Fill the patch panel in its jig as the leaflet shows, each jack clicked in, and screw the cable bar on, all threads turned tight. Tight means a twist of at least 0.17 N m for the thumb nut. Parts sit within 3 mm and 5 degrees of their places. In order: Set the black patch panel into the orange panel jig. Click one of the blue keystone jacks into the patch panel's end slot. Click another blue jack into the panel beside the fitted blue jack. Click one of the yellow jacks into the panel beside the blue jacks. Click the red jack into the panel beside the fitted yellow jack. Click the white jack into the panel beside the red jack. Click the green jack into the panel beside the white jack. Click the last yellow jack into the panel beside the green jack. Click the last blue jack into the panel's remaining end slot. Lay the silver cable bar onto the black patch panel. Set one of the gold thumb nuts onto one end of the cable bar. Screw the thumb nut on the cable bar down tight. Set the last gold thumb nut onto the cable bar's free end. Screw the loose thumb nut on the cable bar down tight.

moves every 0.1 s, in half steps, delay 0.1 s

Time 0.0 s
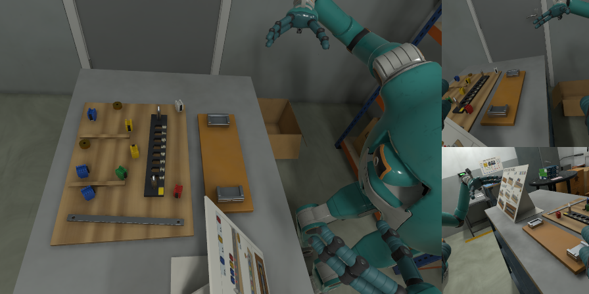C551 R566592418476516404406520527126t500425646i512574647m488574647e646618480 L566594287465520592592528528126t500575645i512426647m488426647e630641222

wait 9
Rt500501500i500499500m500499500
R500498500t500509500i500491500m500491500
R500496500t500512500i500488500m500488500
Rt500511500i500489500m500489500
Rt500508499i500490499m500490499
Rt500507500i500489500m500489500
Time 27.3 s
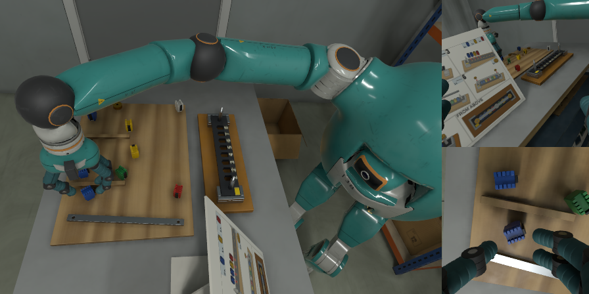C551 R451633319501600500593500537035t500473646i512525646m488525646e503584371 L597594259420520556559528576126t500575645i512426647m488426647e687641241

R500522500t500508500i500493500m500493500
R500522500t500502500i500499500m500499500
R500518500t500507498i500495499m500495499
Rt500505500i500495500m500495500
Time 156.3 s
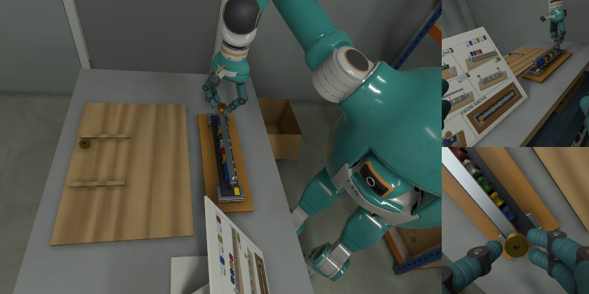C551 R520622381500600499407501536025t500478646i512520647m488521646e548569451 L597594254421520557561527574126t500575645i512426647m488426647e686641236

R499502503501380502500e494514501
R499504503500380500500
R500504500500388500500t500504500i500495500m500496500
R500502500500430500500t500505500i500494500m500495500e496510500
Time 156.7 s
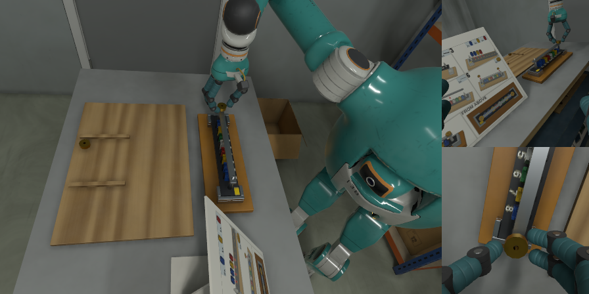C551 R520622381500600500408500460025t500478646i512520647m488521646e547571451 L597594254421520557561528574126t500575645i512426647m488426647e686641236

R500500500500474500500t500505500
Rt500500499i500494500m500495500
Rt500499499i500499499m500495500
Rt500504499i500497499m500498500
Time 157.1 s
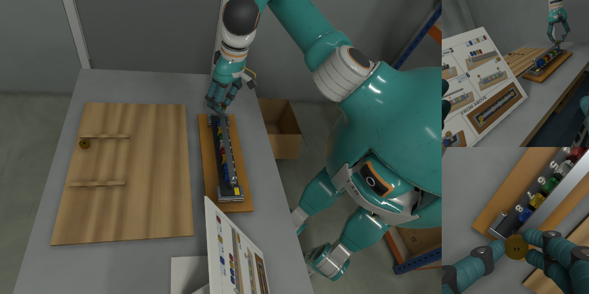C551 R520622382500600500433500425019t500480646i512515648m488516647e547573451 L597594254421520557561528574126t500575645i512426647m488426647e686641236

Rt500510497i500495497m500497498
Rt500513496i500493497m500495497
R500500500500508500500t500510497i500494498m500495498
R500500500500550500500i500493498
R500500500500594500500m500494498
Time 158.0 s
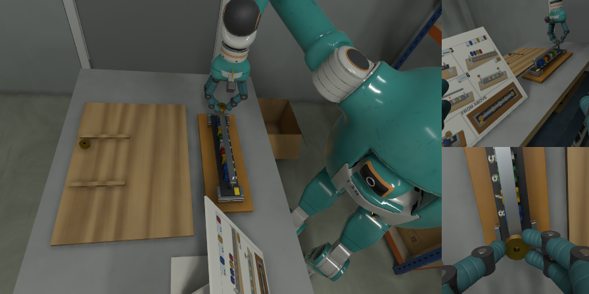C551 R520623381500600500400500508016t500483645i512514647m488516646e548570451 L597594254421520557561528574126t500575645i512426647m488426647e686641236

R500500500500618500500
R499500498500618500500e503490498
R500500500500620500500
R500500500500620500500e503488498
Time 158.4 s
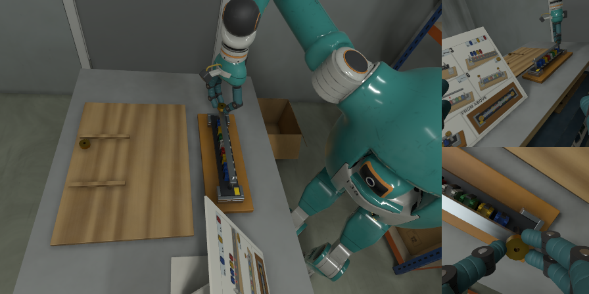C551 R520623381500600500434500575016t500483645i512514647m488516646e549567450 L597594254421520557561528574126t500575645i512426647m488426647e686641236

R500500500500620500500
R499500498499620498500
R499500498499620498500e505486497
R498500501500620500500
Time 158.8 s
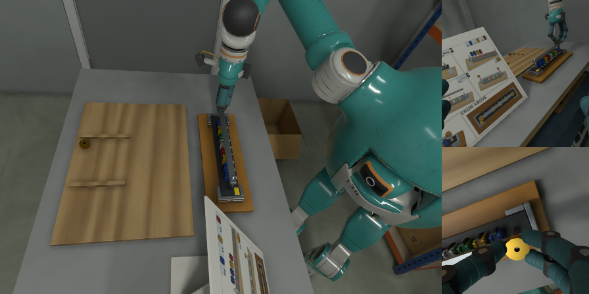C551 R520623381500600500529500596015t500483645i512514647m488517646e550563449 L597594254421520557561528574126t500575645i512426647m488426647e686641236

R498500501500620500500e505486497
R498500501500620500500
R498500501500618500500
R500500500500620500500e509484495
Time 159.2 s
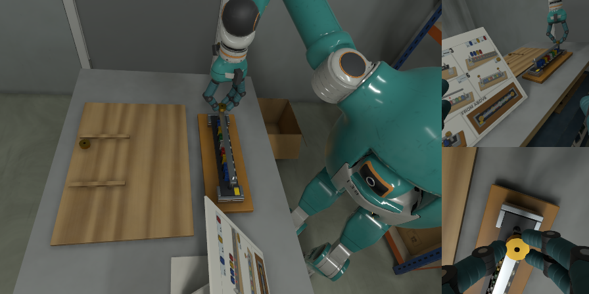C551 R519623381500600500593500538015t500483645i512514646m488517646e551560449 L597594254421520557561528574126t500575645i512426647m488426647e686641236

R500500500500620500500
R500500500500620500500e509482495
R500500500500620500500
R500500500500620500500e510478494
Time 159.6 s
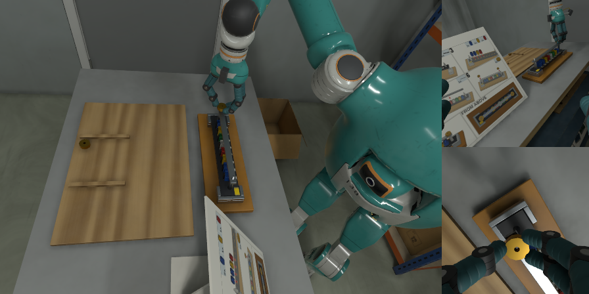C551 R519623382500600501592500462015t500483645i512514646m488516646e553556447 L597594254421520557561528574126t500575645i512426647m488426647e686641235

R498500501498618501500
R499500503498620501500e514476492
R501500502499620498500
R501500502499612498500
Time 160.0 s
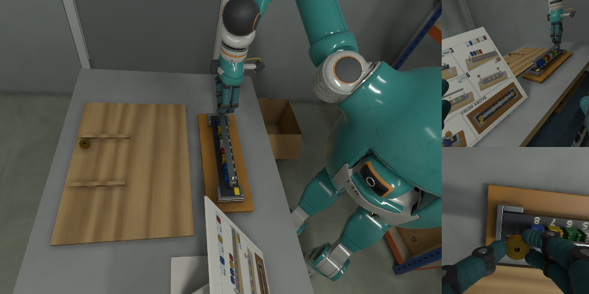C551 R520623382500600500528500404015t500483645i512514646m488517646e556551446 L597594254421520557561528574126t500575645i512426647m488426647e686641236

R501500502500572500500
hold
R498500501
hold
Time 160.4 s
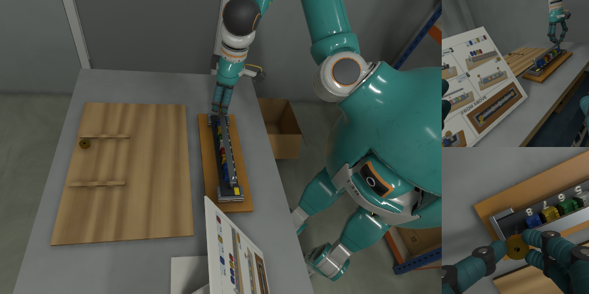C551 R520623382500600500475500403015t500483645i512515647m488517647e558546443 L597594254421520557561527574126t500575645i512426647m488426647e686641236

Rt500508497i500494498m500493497
Rt500503499i500498499m500497499
Rt500499500i500501500m500501500
Rt500498500i500502500m500502500
Rt500497500i500503500m500503500
Rt500497500m500503500
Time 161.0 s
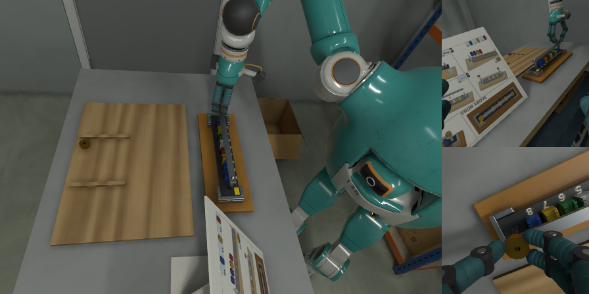C551 R520623382500600500475500403019t500482646i512516647m488518647e558546443 L597594254421520557561528574126t500575645i512426647m488426647e686641236

Ri500502500m500502500
hold
R500500500500492500500i500502500e497508502
R500498500500452500500e492520510
R499496498500406500500
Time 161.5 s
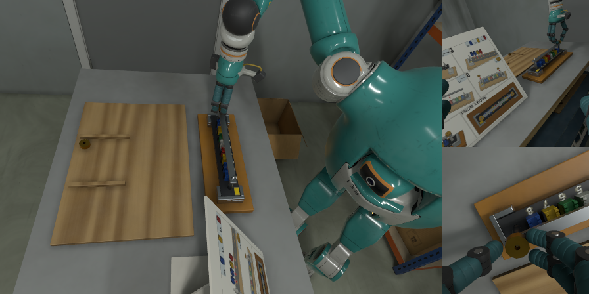C551 R520623382500600500476500403024t500479646i512519647m488521647e558547444 L597594254421520557561528574126t500575645i512426647m488426647e686641236

R497496499500386500500e484528512
R499498498503382501500
R499498498501380502500e486526508
R499500498500380500500
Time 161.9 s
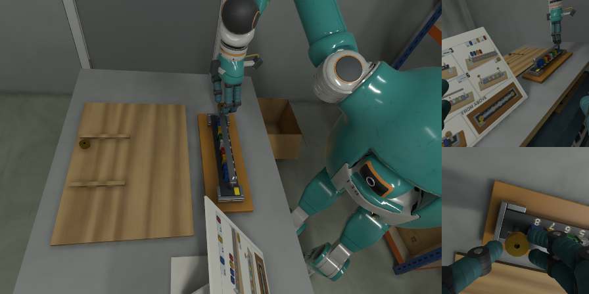C551 R519622382500600500552500415025t500479646i512520647m488521647e555552446 L597594254421520557561528574126t500575645i512426647m488426647e686641236

R500500500500380500500e488526507
R500500500501380502500
R501500497501380502500
R501500497500380500500e489522504
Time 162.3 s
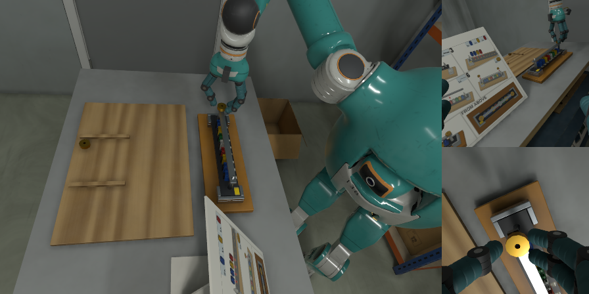C551 R519622381499600500599501487025t500479646i512520647m488521647e553558448 L597594254421520557561528574126t500575645i512426647m488426647e686641236

R501500497500380500500
R500500500501380502500
R502500499501380502500e491518505
R502500499500380500500
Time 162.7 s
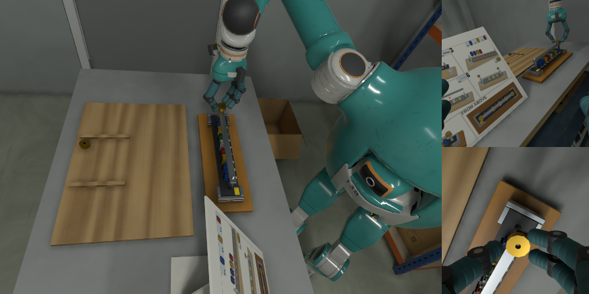C551 R519622381499600500572501570025t500479646i512520647m488521647e551561449 L597594254421520557561528574126t500575645i512426647m488426647e686641236

R502500499500380500500e492518502
R502500499501382502500
R502500499501380502500e495516503
R501500502500380500500
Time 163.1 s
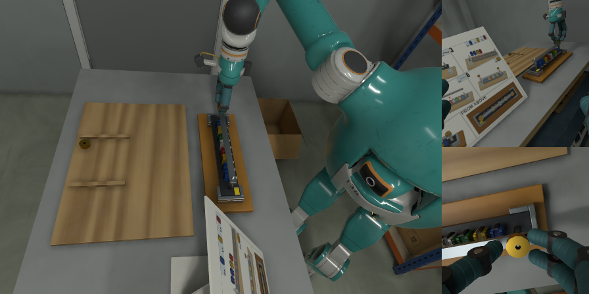C551 R520622381500600499502501600025t500479646i512520647m488521647e549565450 L597594254421520557561527574126t500575645i512426647m488426647e686641236

R501500502500380500500e495516503
R501500502500380500500
R501500502500380500500e494516501
R501502502501380502500
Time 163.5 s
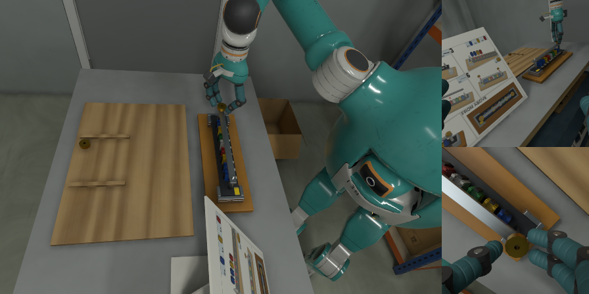C551 R520622381500600499423500564025t500479646i512520647m488521647e548568451 L597594254421520557561528574126t500575645i512426647m488426647e686641236

R500502500501380502500
R500502500500382500500e493514500
R498504501500380500500
R498504501500388500500t500504500i500495500m500496500
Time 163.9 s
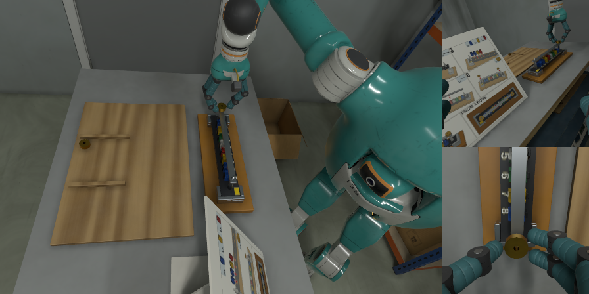C551 R520622381500600500405500470025t500479646i512520647m488521647e547571451 L597594254421520557561528574126t500575645i512426647m488426647e686641236

R501502502500430500500t500505500m500495500e497508499
Rt500505500i500495500m500495500
R500500500501496502500t500499500i500494500m500495500
Ri500494500m500495500
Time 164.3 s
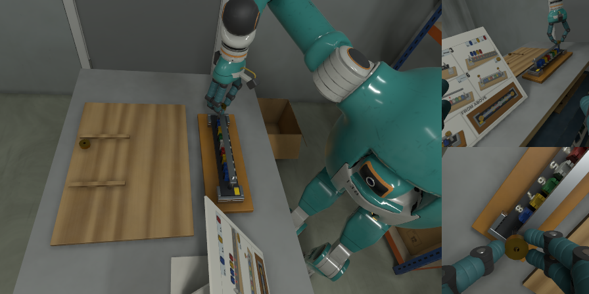C551 R520623382501600500434500425019t500481646i512516647m488517647e547573451 L597594254421520557561528574126t500575645i512426647m488426647e686641236

Rt500507498i500496499m500496499
Rt500517494i500491496m500491496
Rt500525489i500486493m500485493
R498502501500508500500t500525488i500484492m500484492
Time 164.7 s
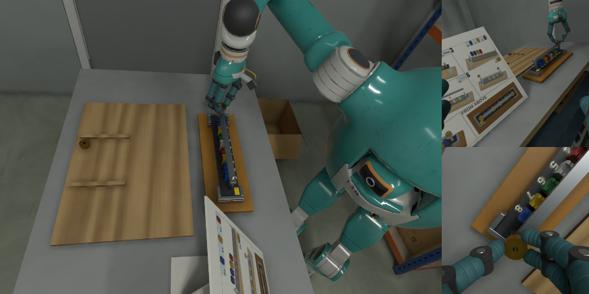C551 R520623382500600500434500425016t500482646i512514647m488515647e547573451 L597594254421520557561528574126t500575645i512426647m488426647e686641236

R499500498499546498500t500524488i500483492m500482492
R499500498499588498500e503494501
R499500498500608500500t500523489
R500500500500612500500
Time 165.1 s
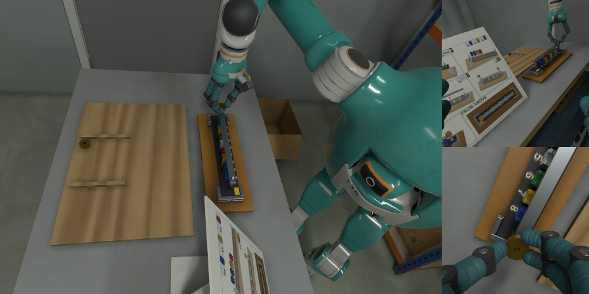C551 R520623382501600500418500442013t500484645i512513646m488515646e547572451 L597594254421520557561528574126t500575645i512426647m488426647e686641236

R502500499500612500500e504490500
R500500500500612500500
R499500498500610500500
R499500498500610500500e502492499
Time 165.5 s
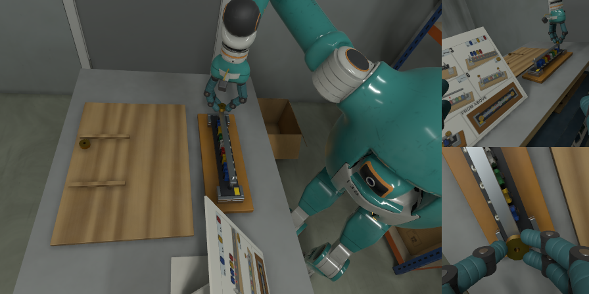C551 R520623381500600500405500531013t500484645i512513646m488514646e548569451 L597594254421520557561528574126t500575645i512426647m488426647e686641236

R499500498500610500500
R499500498499612498500
R499500498499612498500
R500500500500610500500e504490500
